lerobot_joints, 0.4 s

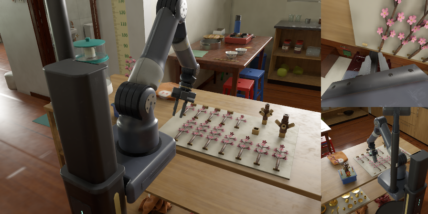R joints -1 50 91 5 67 149, 404 25 877, -47 6 -88, 42 -86 -29, 25. Torso joints 543. Base. Camera -543 -474 1449, 76 48 -44, 52 -85 -3
{"j1.pos": -1.3, "j2.pos": 50.1, "j3.pos": 91.1, "j4.pos": 4.7, "j5.pos": 66.6, "j6.pos": 148.6, "grip.pos": 22, "t1.pos": 543.4, "forward.pos": 0.0, "left.pos": 0.0, "turn_left.pos": 0.0}

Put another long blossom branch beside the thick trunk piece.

{"j1.pos": 8.8, "j2.pos": 53.6, "j3.pos": 91.9, "j4.pos": 12.8, "j5.pos": 64.1, "j6.pos": 156.9, "grip.pos": 22, "t1.pos": 543.4, "forward.pos": 0.1, "left.pos": 0.1, "turn_left.pos": 0.0}
